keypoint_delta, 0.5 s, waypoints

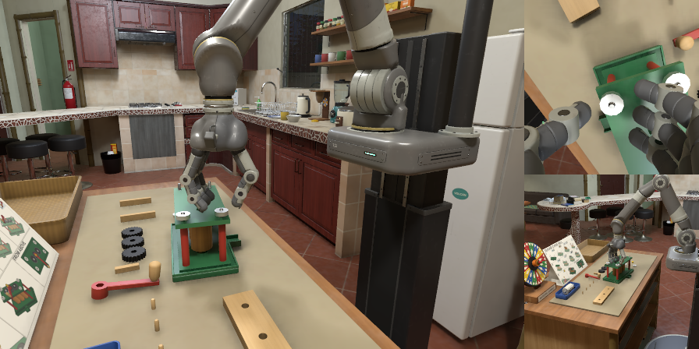R -85 231 662, 0 100 0, -99 0 10, 44, tips 0 -34 175, 30 32 178, 0 33 178, -30 32 178. Base. Camera 412, 0 26 96, 100 0 0

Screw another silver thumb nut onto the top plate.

R476460578494500492507500511t500505500i500498500m500498500r500498500 B500500500
